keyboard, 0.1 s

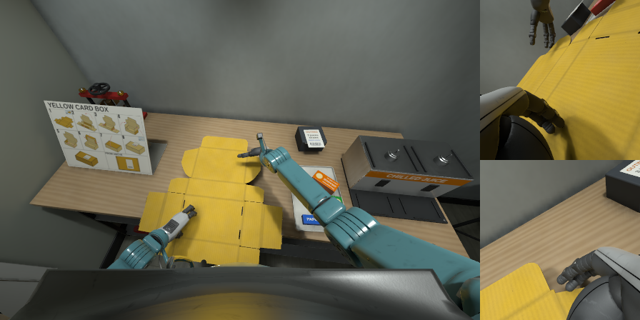R 33 614 475, -76 55 34, 62 48 62, 84, tips 15 -3 124, 21 96 126, 4 96 125. L -202 703 203, 4 96 28, -48 27 -83, 74, tips 14 -2 125, 21 -89 126, 4 -92 125. Base. Head 0 54. Camera 1480, 0 81 58, 100 0 0

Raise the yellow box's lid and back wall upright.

R> f1 L> z2 thumb 0 2 0 index 0 -1 0 middle 0 -1 0
